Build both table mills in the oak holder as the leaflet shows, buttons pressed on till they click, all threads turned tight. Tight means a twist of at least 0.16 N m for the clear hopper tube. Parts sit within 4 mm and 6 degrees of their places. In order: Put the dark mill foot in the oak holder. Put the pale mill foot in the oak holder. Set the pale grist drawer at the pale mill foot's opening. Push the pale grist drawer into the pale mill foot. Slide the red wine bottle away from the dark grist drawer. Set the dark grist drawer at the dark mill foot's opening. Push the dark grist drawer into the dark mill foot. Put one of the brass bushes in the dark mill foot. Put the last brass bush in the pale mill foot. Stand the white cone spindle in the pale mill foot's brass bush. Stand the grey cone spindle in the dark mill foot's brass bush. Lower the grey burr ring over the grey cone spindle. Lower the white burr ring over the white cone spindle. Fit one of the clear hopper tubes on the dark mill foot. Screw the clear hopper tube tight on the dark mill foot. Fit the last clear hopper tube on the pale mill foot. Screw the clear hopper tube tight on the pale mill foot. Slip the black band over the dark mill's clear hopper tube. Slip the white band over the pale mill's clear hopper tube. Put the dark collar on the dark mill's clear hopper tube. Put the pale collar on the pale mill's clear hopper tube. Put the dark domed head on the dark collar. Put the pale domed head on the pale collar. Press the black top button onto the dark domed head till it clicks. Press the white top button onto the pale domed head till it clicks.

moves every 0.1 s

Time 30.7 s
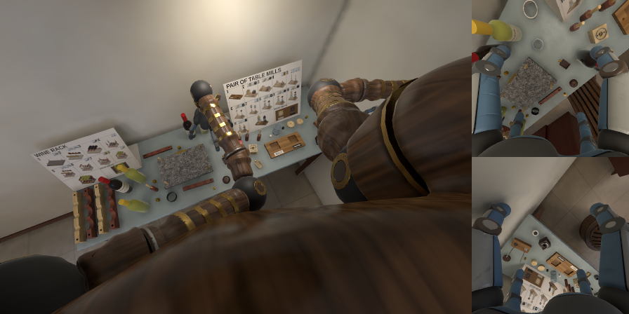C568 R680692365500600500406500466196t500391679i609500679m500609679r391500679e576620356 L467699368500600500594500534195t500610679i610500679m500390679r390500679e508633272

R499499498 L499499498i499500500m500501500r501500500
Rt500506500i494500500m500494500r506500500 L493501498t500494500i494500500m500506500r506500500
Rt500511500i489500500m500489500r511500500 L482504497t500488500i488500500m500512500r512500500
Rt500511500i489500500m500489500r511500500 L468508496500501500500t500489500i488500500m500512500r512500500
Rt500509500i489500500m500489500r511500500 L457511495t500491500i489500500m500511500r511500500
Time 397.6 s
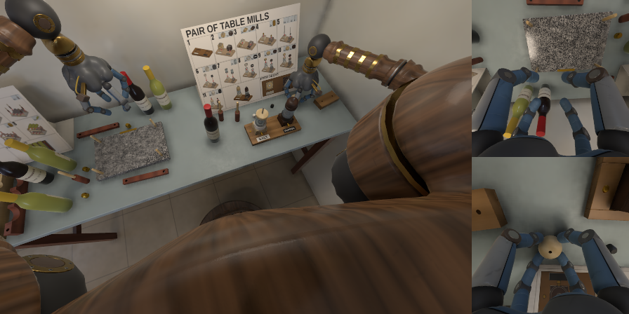C568 R580685411500600500408500538045t500468679i532500679m500532680r468500679e640591328 L388631357500600500451500413068t500544679i544500679m500456679r456500679e336573267

Rt500510495i486500494m500485493r511501494
Rt500510496m500486494
Rt500509496
Rr510500496
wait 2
R498489498
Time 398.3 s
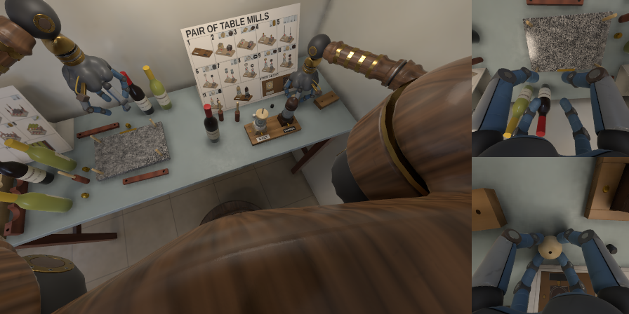C568 R580685411500600500408500538043t500469679i531500679m500531679r468500678e640592328 L388631357500600500451500413068t500544679i544500679m500456679r456500679e336573267

R496477497e501487505
R490466495e501483506
R483459493499501500500e499480509
R476456490
R471456486
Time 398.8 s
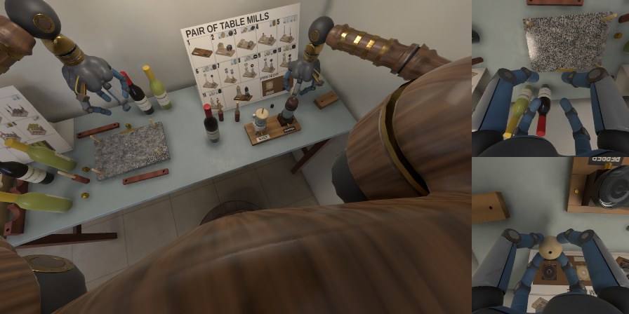C568 R574670409500600500408500539043t500469679i531500679m500531679r468500678e641582330 L388631357500600500451500413068t500544679i544500679m500456679r456500679e336573267

R467459483
R466461481499501500500e494482513
R466464476e493483513
R467467471e493487511
R467471467e495488509
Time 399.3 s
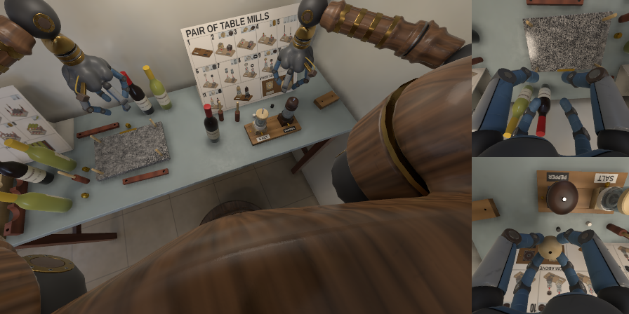C568 R555647397501600500409501540043t500469679i531500679m500531679r468500678e639573335 L388631357500600500451500413068t500544679i544500679m500456679r456500679e336573267

R467473463499499501500e493489510
R468475461e492493510
R469477460e490493512
R470478460e488490514
R470478459499499500500
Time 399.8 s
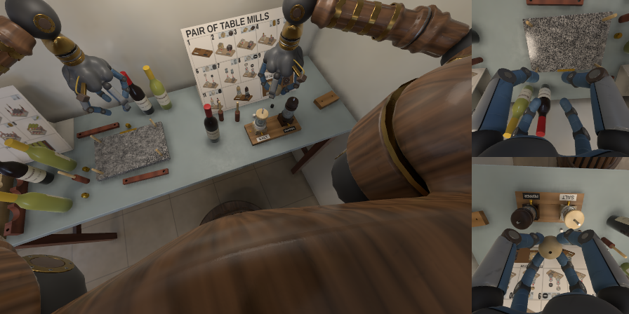C568 R538634376500600500408500540043t500469679i531500679m500531679r468500678e635567340 L388631357500600500451500413068t500544679i544500679m500456679r456500679e336573267

R473478463
R478480469
R486489480
R493498490
R498501495
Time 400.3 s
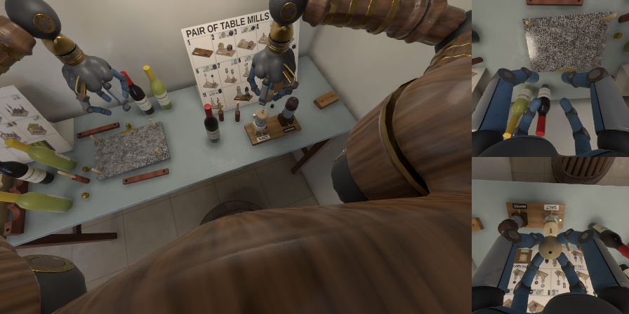C568 R528626363501600500408501539043t500469679i531500679m500531679r468500678e631563345 L389631357500600500451500413068t500544679i544500679m500456679r456500679e337573268

R500500498500499501500
Ri488501495r511499496
hold
hold
hold
hold
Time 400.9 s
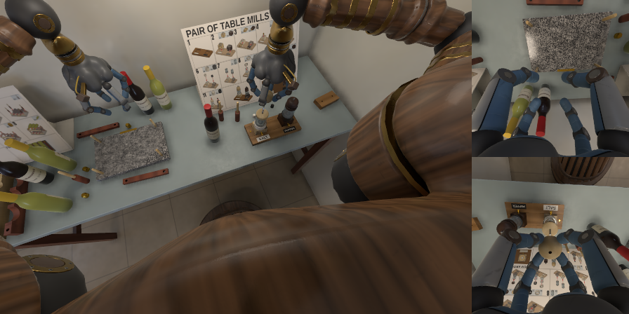C568 R528627363500600500408500538043t500469679i531500679m500531679r468499678e631564345 L388631357500600500451500413068t500544679i544500679m500456679r456500679e336573267

hold
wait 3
R500511499
R500522499e498510501
R500527499
R500526499
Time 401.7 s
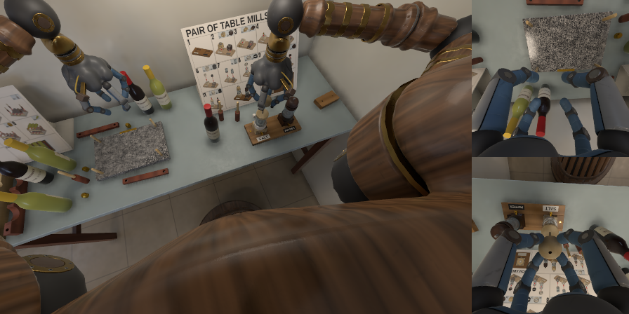C568 R528634363500600500408500538043t500469679i531500679m500531679r468499678e631568345 L389630357500600500451500413068t500544679i544500679m500456679r456500679e336573267

R500520499
R500512499t500508497m501487495r511500495
R500505498
hold
hold
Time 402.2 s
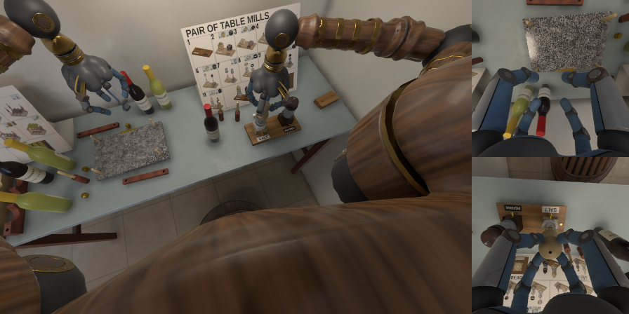C568 R528641363500600500408500538043t500469679i531500679m500531679r469500678e631572344 L388630357500600500451500413068t500544679i544500679m500456679r456500679e336573267

hold
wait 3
R501509499
R501518499
R501519499
R501515499
